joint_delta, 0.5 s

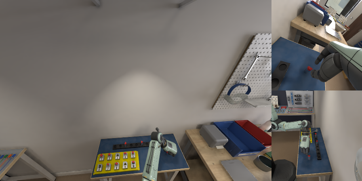R joints 25 10 97 -36 -94 75, 490 -316 74, 8 -2 -100, -25 -97 0, 12, tips 19 34 149, 20 78 150, 8 52 89, -13 48 79. Torso joints 788. Base. Head -5 31. Camera 120 -7 921, 85 -7 -52, -8 -100 0

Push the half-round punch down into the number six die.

R497505452501534528499t500500500i500500500m500501501r500501500 B500500500
